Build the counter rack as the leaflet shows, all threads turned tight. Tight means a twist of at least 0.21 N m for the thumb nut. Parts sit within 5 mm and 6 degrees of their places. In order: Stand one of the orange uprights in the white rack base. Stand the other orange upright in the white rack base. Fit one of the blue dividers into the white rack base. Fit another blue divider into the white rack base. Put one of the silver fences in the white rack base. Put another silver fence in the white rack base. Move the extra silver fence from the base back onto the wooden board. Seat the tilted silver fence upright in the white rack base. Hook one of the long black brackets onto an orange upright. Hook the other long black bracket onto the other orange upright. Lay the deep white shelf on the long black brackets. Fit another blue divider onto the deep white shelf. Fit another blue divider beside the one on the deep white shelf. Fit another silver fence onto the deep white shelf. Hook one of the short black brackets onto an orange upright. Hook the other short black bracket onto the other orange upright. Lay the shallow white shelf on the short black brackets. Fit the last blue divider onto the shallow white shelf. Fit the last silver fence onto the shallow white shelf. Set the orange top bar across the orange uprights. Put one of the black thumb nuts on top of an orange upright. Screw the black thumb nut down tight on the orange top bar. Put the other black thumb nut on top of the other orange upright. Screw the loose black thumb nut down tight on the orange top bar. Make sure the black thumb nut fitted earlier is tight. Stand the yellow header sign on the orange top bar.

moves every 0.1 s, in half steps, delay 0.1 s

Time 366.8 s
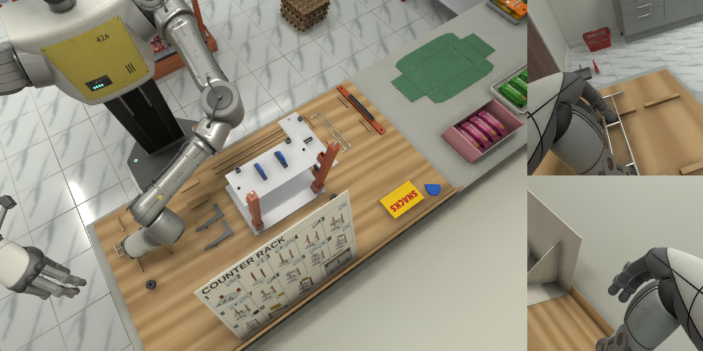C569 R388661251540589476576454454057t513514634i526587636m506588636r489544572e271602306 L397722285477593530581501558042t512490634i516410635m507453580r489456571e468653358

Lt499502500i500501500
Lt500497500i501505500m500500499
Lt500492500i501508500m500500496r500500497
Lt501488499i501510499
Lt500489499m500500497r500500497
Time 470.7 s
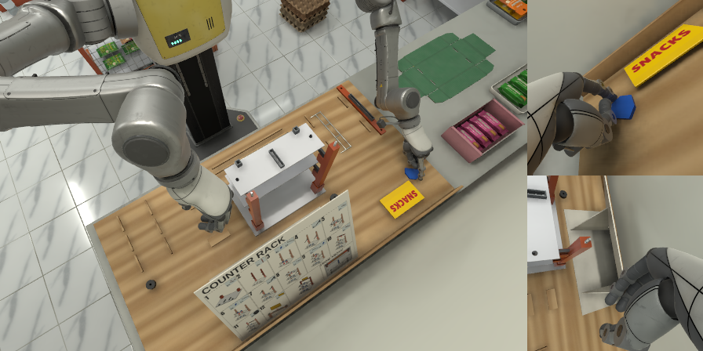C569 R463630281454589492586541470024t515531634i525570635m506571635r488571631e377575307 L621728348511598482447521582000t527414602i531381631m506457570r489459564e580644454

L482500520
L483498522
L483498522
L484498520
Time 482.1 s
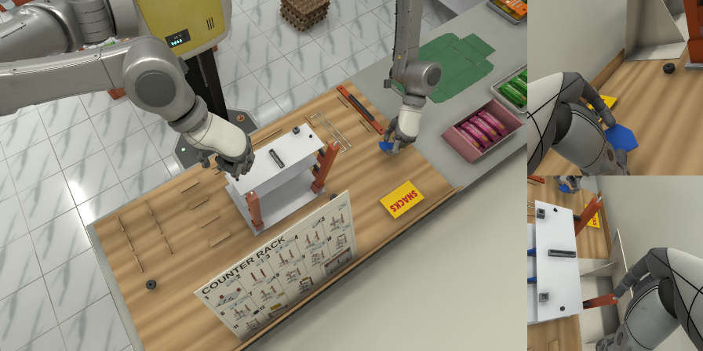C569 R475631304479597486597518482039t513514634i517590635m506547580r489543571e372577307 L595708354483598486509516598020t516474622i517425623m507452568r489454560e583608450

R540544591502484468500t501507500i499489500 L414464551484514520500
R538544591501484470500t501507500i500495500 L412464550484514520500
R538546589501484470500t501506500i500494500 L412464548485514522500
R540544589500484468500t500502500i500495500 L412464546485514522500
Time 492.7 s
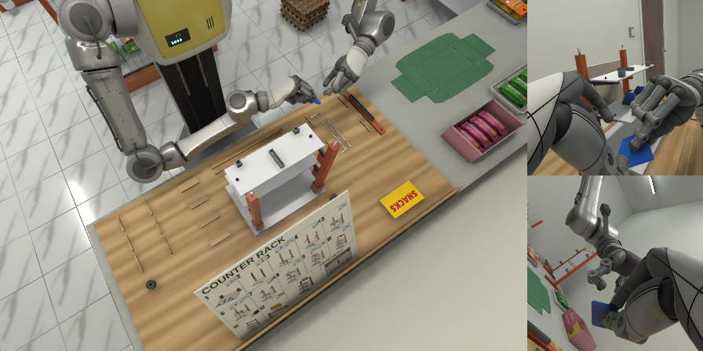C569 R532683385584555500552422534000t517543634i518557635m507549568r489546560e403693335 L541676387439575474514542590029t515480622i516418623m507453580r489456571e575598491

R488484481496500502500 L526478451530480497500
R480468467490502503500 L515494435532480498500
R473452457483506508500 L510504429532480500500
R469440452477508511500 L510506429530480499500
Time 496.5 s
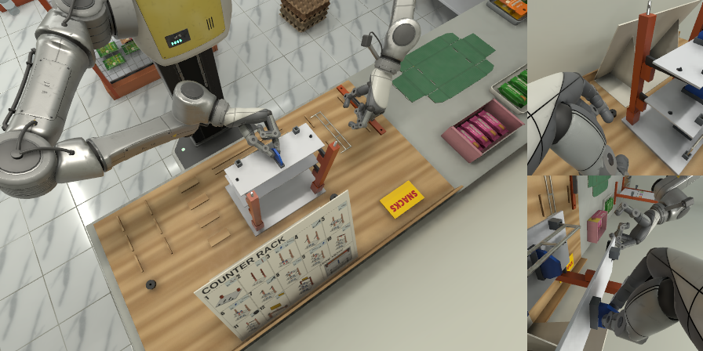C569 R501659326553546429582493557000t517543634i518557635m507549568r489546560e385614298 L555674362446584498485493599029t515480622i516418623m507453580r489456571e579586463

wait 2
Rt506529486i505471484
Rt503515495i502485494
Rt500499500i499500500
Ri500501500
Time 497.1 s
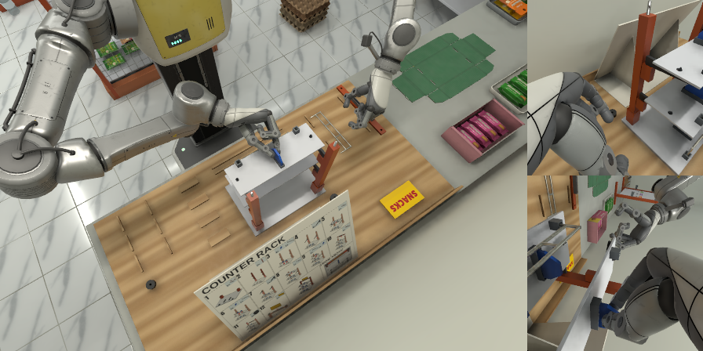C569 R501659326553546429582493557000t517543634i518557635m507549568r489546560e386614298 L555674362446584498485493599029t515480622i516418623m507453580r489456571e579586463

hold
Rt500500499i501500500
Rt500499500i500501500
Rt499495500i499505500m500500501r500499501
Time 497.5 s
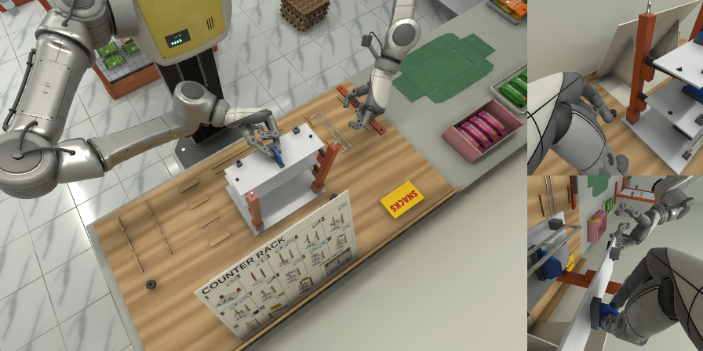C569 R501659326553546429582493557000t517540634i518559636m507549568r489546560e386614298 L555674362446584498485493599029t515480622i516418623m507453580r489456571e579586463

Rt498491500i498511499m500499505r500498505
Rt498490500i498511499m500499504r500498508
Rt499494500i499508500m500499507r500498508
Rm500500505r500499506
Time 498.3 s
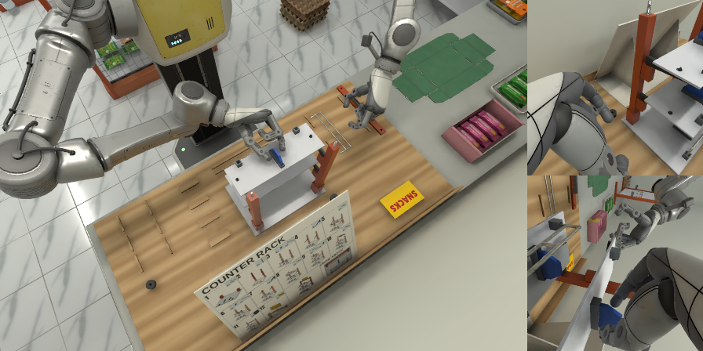C569 R501659326553546429582493557014t515530634i516572635m507548576r489543570e386614298 L555674362446584498485493599029t515480622i516418623m507453580r489456571e579586463

Rm500500502
Rm500500502
hold
Rm500500502 Lt500501501i500499502
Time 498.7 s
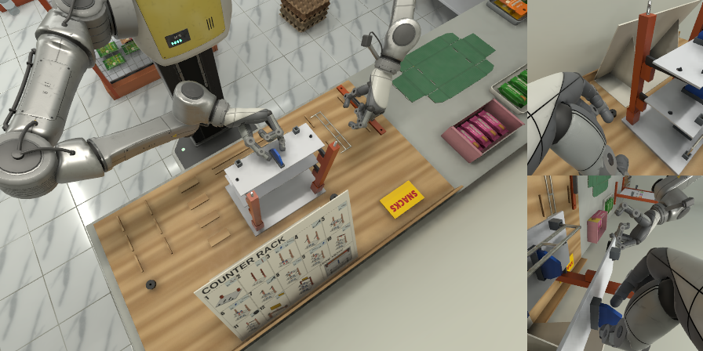C569 R501659326553546429582493557014t515530634i516572635m507547579r489543571e386614298 L555674362446584498485493599029t515480622i516418623m507453580r489456571e579586463

Lt498506506i499491508
Lt496516511i499480511
Lt495523510i500478509
Lt496522504i501483503
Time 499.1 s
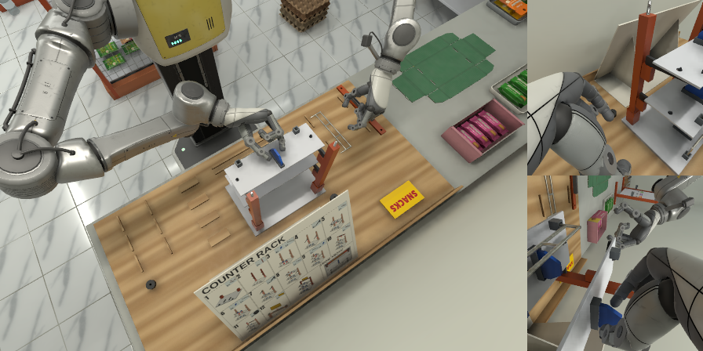C569 R501659326553546429582493557014t515530634i516572635m507547580r489543571e386614298 L555674362446584498485493599041t513487629i515407632m507453580r489456571e579586463

Li501492500
Lt499507499i501495499
hold
hold
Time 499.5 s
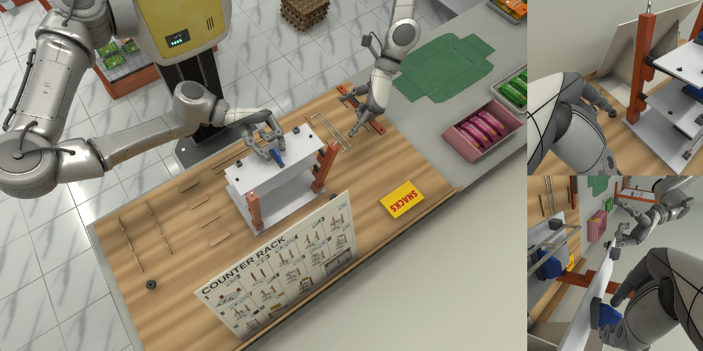C569 R501659326553546429582493557014t515530634i516572635m507547581r489543571e386614298 L555674362446584498485493599073t509510633i516388634m507453580r489456571e579586463

R498494500502500500500 L498494502t500499500
R496474500504502504500 L497480506498496500500t501496501i500504501
R493448495503504510500 L498470514498492502500t501493501i499507501
R480426484506506519500e484382514 L502502532496486502500t502490501i500510501
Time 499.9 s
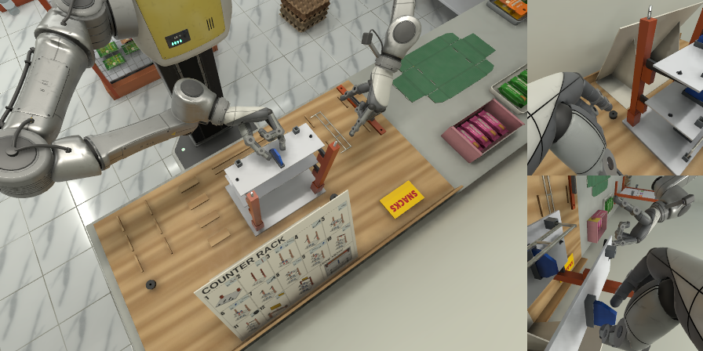C569 R501656326551549429583494556014t515530634i516572635m507547581r489543571e385612298 L555672362446584496483494598070t509508634i517390635m507453580r489456571e578586464

R467416470509506527500e465352528 L507546547496480502500t502489500i500510500
R460414459511508529500e453350543 L508574553496478504500t502491500i500510500
R457420453511510529500 L508580549496476504500t502491500i500504500
R459432453509508527500 L507574541496478504500t500497500i500505500m500500499r500500499
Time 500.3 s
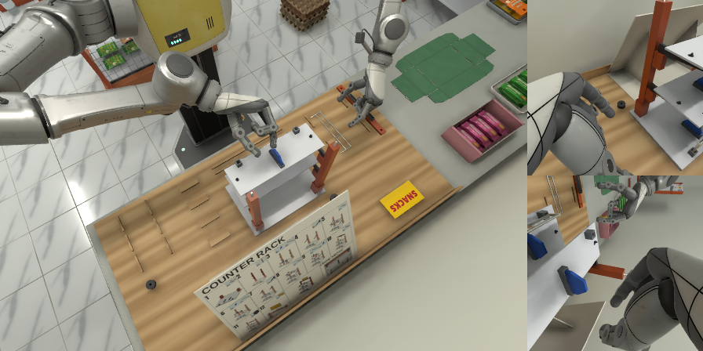C569 R494639319538561430585507552014t515530634i517572635m507547581r489543571e379584303 L557682371446583486469496595051t511495634i516403636m507453580r489456571e579592475

R462442459507506523500 L504560535496482502500t500501500i500500499m500500501r500501500
R466450464508506521500 L503554530496484502500t500499500i500503500m500500501
R466452464508508521500 L503556528496484502500t500498500i500502500m500500501
R464450464508508521500 L503558528496484502500t500493500i500507501m500500497r500499498
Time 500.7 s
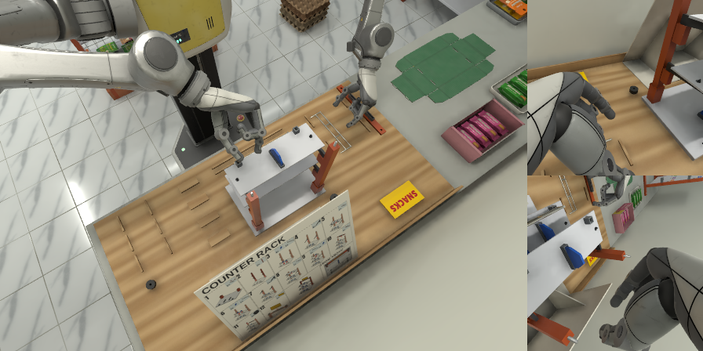C569 R487629311526569432585517550014t515530634i517572635m507547581r489543571e371563315 L558693377446581478459497591048t511493634i516405635m507453581r489457571e579607486

R462446461507508523500 L503558528496484502500t500500499i500502500m500500499r500499500
R459442455507510525500 L501558524496484502500t500501500i500502500
R454436448509510529500 L502560520498484504500t500501500i500498500
R454438448509508529500 L498554514498486502500m500500501
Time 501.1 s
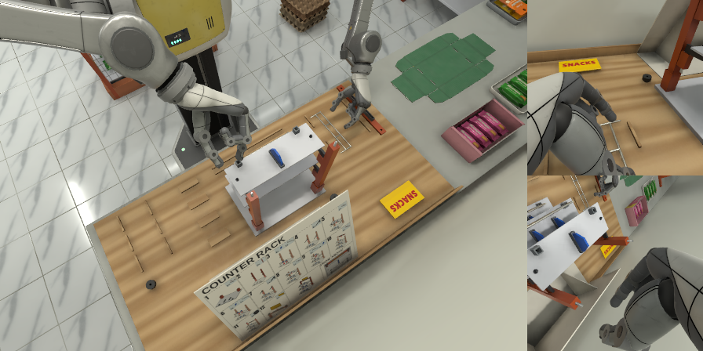C569 R478617301509576436584529546014t515530634i517572635m507547581r489543571e368550325 L560707383448580469447499585044t512491634i516410636m507453580r489456571e576624496

R457446457509508527500 L497542506498490500500t500499500
R464458466506506521500e517488506 L496526502
R473468473503504512500 L498510500
R482480484501504508500
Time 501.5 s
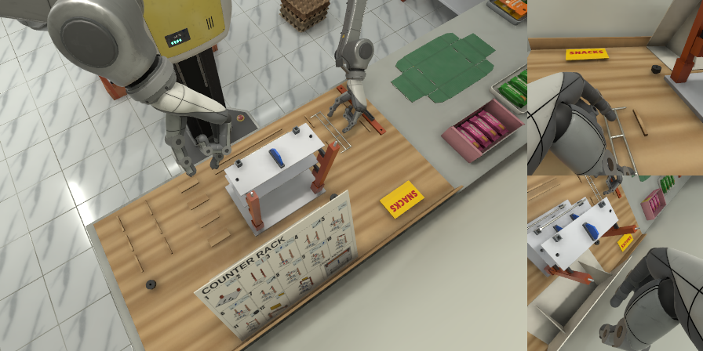C569 R469606293494580440580539545014t515530634i517572635m507547581r489543571e368546328 L560715384450579465443499582043t512490634i516408636m507453580r489456571e573636500

R489490493500502504500
hold
hold
hold
hold
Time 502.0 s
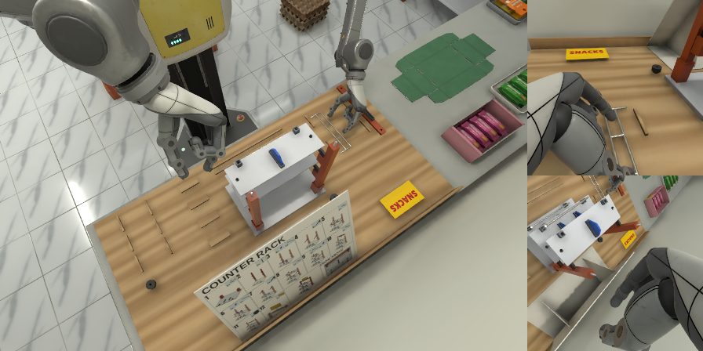C569 R468604291492580440580541544014t515530634i517572635m507547581r489543571e369546329 L560715384450579465443500582043t512490634i516408636m507453580r489456571e573636500

hold
R496502502
hold
hold
hold
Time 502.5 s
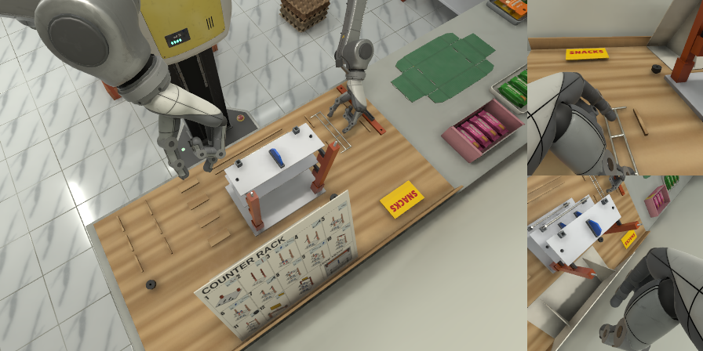C569 R468605291491580440580542544014t515530634i517572635m507547581r489543571e369546328 L560715384450579465443500582043t512490634i516408636m507453580r489456571e573636500

L492510497502500502500
L489522493
L489530491502502502500
L493530495
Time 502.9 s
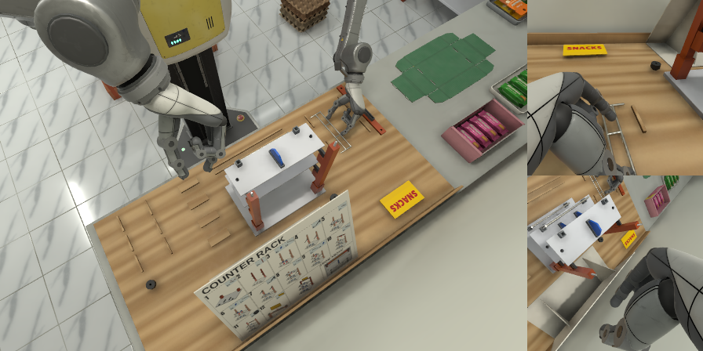C569 R468605291492580440580541544014t515530634i517572635m507547581r489543571e369546328 L559719383449579466443498582043t512490634i516408636m507453580r489456571e573638498

L496522498
L496514502
hold
L498500502
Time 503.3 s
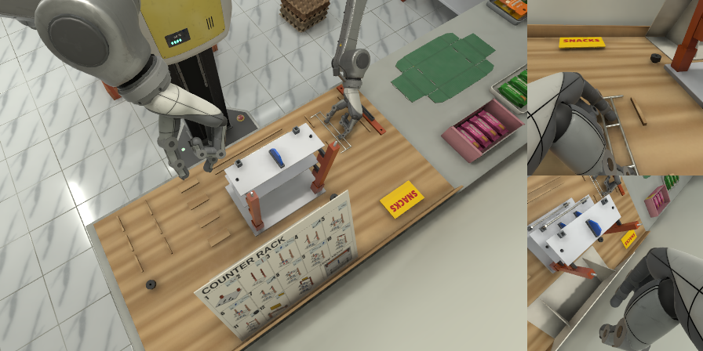C569 R468605291492580440580541544014t515530634i517572635m507547581r489543571e369546328 L558723382448579467443497582043t512490634i516408636m507453580r489456571e572642497

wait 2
Lt500499500i500502500
Lt501497500i500504500
hold
Li500504500
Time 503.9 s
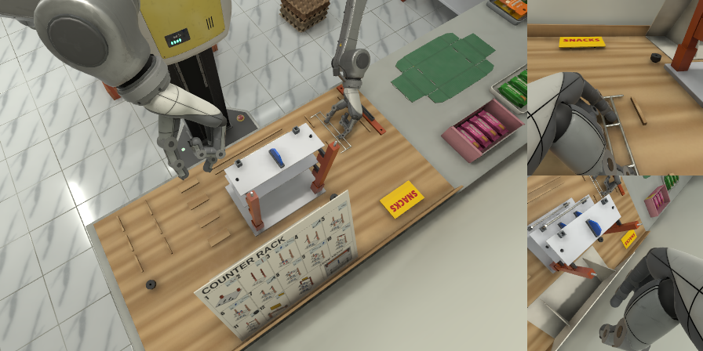C569 R468605291492580440580541544014t515530634i517572635m507547581r489543571e369546328 L558723382448579467443497582042t512490634i516410636m507453580r489456571e573642497

Li500504500
Li500505500
Li500499500
hold
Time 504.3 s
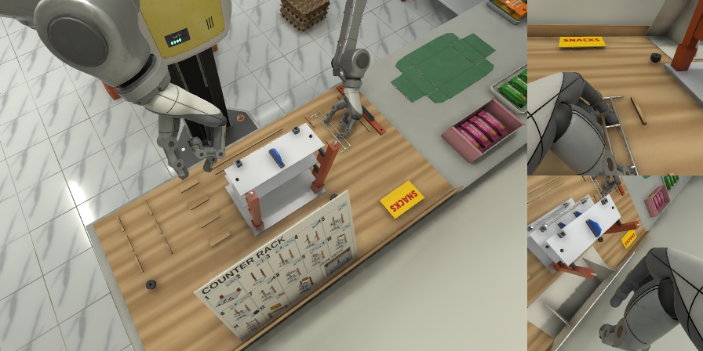C569 R468605291492580440580541544014t515530634i517572635m507547581r489543571e369546328 L558723382448579467443497582040t512489634i516414636m507453580r489456571e573642497

hold
Lt501497500
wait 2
Lt501496500
hold
Lt500501500
Lt500497500i500504499m500500499
Lt500492500i500509499m500500497r500500497
Lt501488500i501512499m500500496
Lt500493500i500505500r500500497
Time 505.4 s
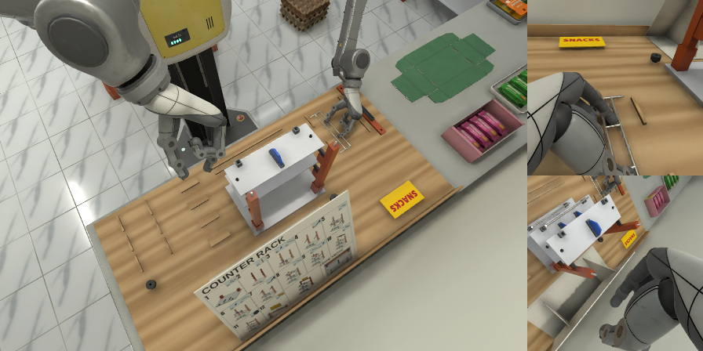C569 R468605291492580440580541544014t515530634i517572635m507547581r489543571e369546328 L558723382448579467443497582039t512489634i516414635m507453580r489456571e573642497

Lt500493499i500505499m500500497r500500497
Lt500494499i500506499m500500497r500500497
L498500500t500493499i501507499m500500497r500500497
Lt500492499i501508499m500500497r500499497
L498498502t500492499m500500497r500499497
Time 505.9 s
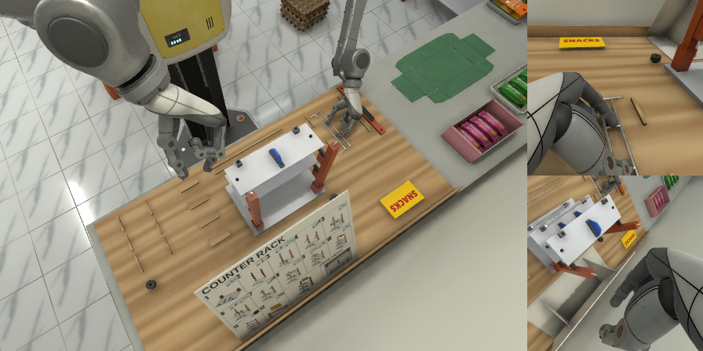C569 R468605291492580440580541544014t515530634i517572635m507547581r489543571e369546328 L558723382448579467443497582029t513482634i517420635m507453574r489456565e573642497

Lt500492499m500500497r500499497
L498498500500500500500t500492499m500500497
L498496500t500492499m500499497r500499498
Lt500492499
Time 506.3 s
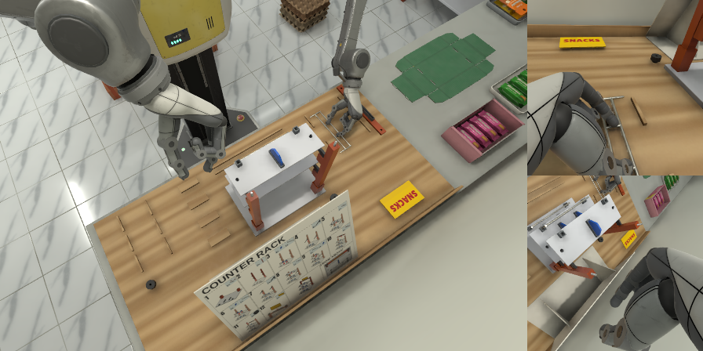C569 R468605291492580440580541544014t515530634i517572635m507547581r489543571e369546328 L558723382448579467443497582029t513482634i517420635m507453570r489455562e573642497

Lt500492499r500499499
Lt500492499
Lt500492499
Lt500492499
Lt500492499
L498490502t500492499
L498476502t500492499
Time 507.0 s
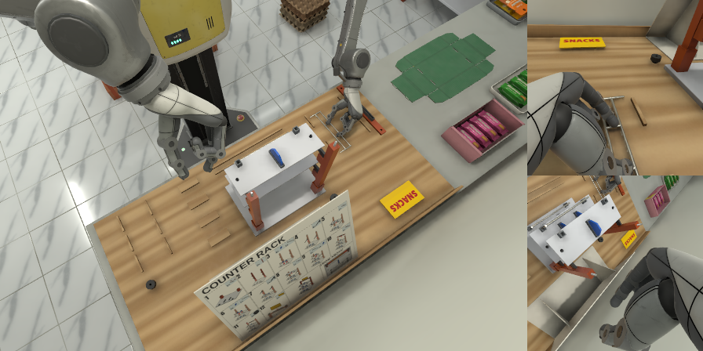C569 R468605291492580440580541544014t515530634i517572635m507547581r489543571e369546328 L558723382448579467443497582030t513482634i517420635m507452568r489454560e573642497

L496462500498502496500t500492499
L496450502497508490500t500492499
L496438502496514481500t500492499
L494426499495518475500t500492499
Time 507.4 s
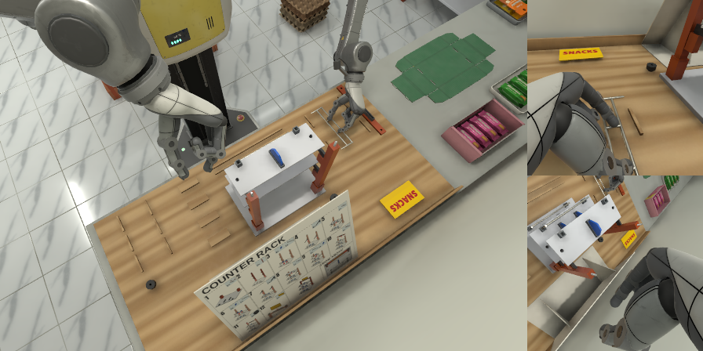C569 R468605291491580440580542544014t515530634i517572635m507547581r489543571e369546328 L558715382451581468446501584030t513482634i517420635m507452568r489454560e574636498

L490418497493520471500t500492499
L488416497493522471500t500492499
L485414494493522471500t500492499
L481416490493522471500t500492499
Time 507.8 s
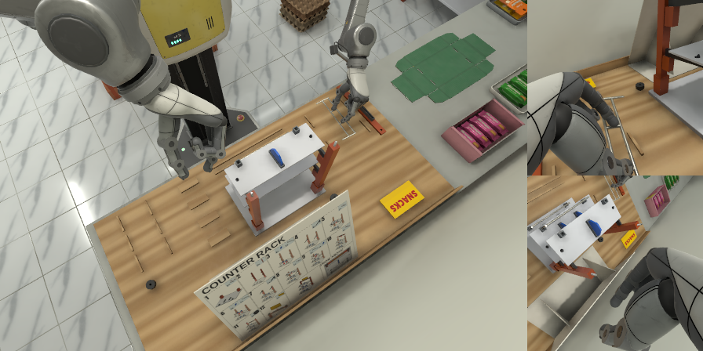C569 R468605291491580440580542544014t515530634i517572635m507547581r489543571e369546328 L557698381464588470461515591030t513482634i517420635m507452568r489454560e575622498

L475418487493522469500t500492499
L472420485493522469500t500492499
L468422482493522471500t500492499
L464424480493522471500t500492499
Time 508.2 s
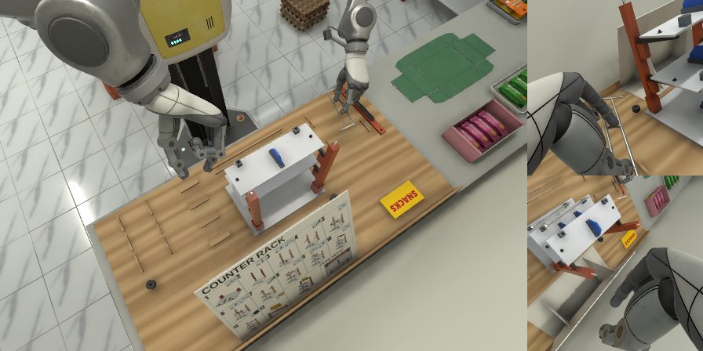C569 R468605291491580440580542544014t515530634i517572635m507547581r489543571e369546328 L554683379478593470478525594030t513482634i517420635m507452568r489454560e575609497

L460426477493522471500t500492499
L457430475491522471500t500492499
L458440477493520473500t500492499e507480477
L468458482496516479500t500492499e505480470
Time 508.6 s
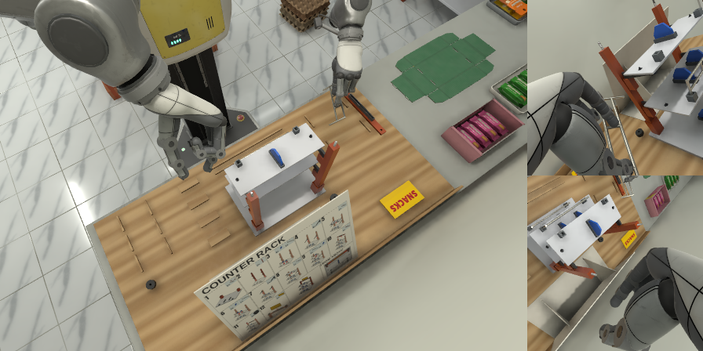C569 R468605291491580440580542544014t515530634i517572635m507547581r489543571e369546328 L547668374494594468500532595030t513482634i517420635m507452568r489454560e575601494

L474470483496512485500t500492499e506472468
L478472485495510489500t500492499e502462468
L477470487497508490500t500492499e500454468
L474468485498510486500t500492499e498448462
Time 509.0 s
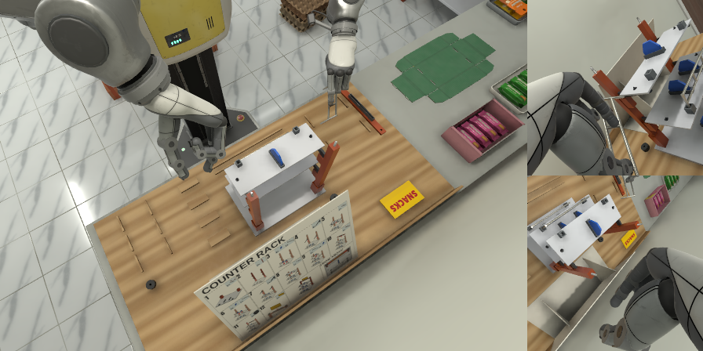C569 R468605291491580440580542544014t515530634i517572635m507547581r489543571e369546328 L541660369503593464514535593030t513482634i517420635m507452568r489454560e576595488

L466464480496514481500t500492499e497440451
L462460478494516479500t500492499e492432445
L455454473495518475500t500492499e487422434
L447452468495520471500t500492499e481414423
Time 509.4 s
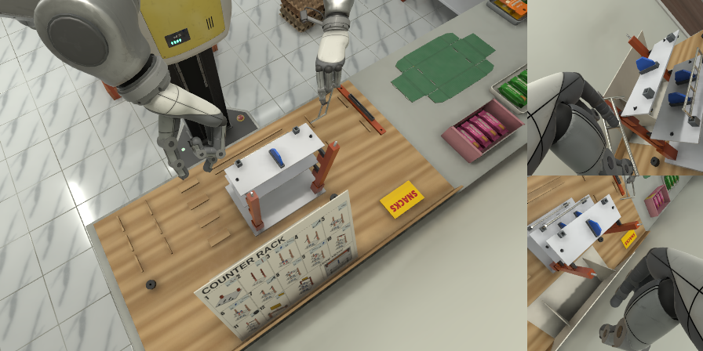C569 R468604291491580440580542544014t515530634i517572635m507547581r489543571e369546329 L536654366511592461526535590030t513482634i517420635m507452568r489454560e575583479

L442452463493520469500t500492499e474412414
L438454461493522469500t500492499e466416412
L434460458493522469500t500492499e464426409
L432468458493522469500t500492499e461436405
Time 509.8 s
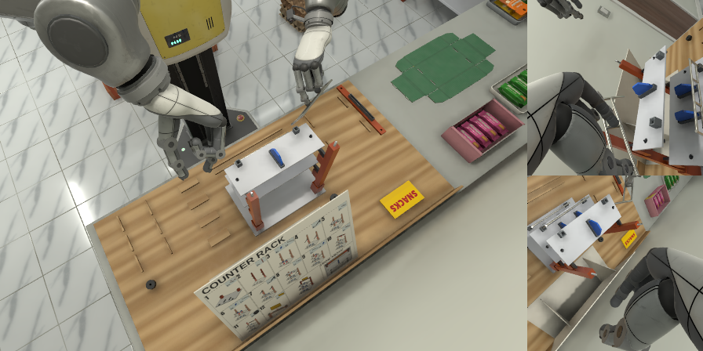C569 R468605291491580440580542544014t515530634i517572635m507547581r489543571e369546329 L523643356525585454549530582030t513482634i517421635m507452568r489454560e569565463

L432478458493522471500t500492499e459448405
L431484456491522471500t500492499e453454400
L431492456491522469500t500492499e447460397
L431498456491522469500t500492499e443468397
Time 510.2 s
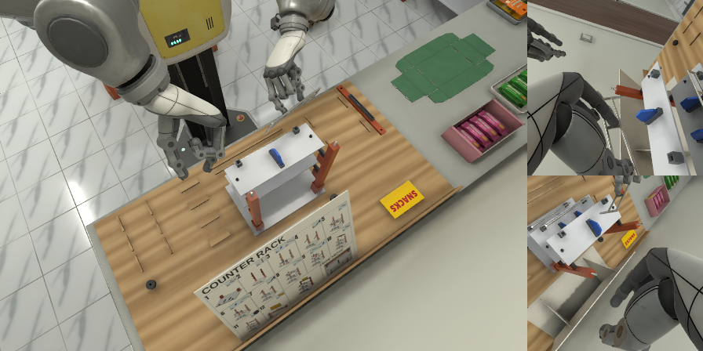C569 R468605291491580440580542544014t515530634i517572635m507547581r489543571e369546329 L511639348534577446565522573030t513482634i517420635m507452568r489454560e560552443

L435508456493522471500t500492499e443480399
L440520461493522473500t500492499e445490403
L457532473493518477500t500492499e457506417
L473542487494514481500t500492499
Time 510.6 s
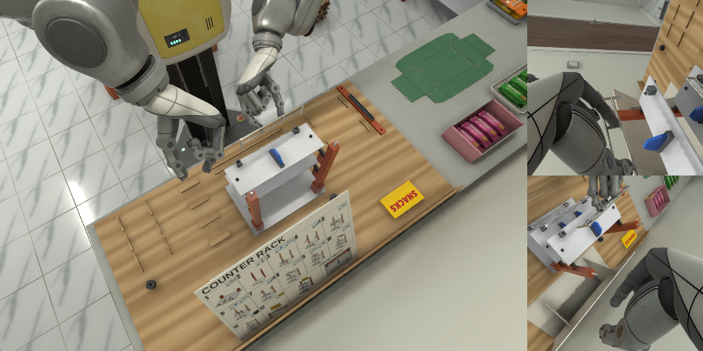C569 R467605291492580440580541544014t515530634i517572635m507547581r489543571e369546329 L497641337541564435580508559030t513482634i517420635m507452568r489454560e547546422

L490540497497508490500t500492499
L498532502498504496500t500492499e514536469
L502520504t500492499e518530484
Lt500492499e513516493
